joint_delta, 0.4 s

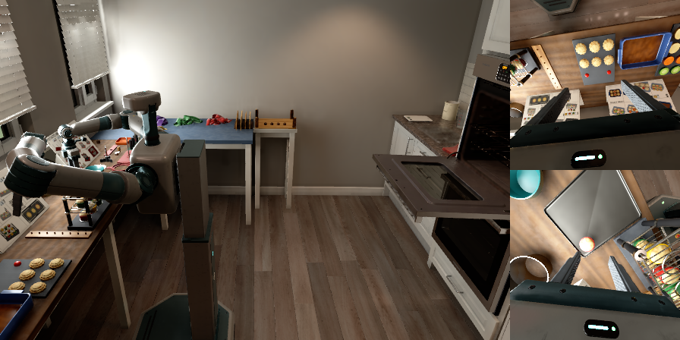R joints 97 56 -97 95 94 -88 -6, 619 -393 156, -1 1 -100, -69 72 2, 68. L joints 146 55 -120 132 -74 77 -110, 479 271 356, 33 -1 -94, 1 100 -1, 126. Torso joints 747. Base. Camera -367 1487 1057, -1 -91 -42, -100 1 1

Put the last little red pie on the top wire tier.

R436492469448460584459500 L500500500501500500501500 B500500500
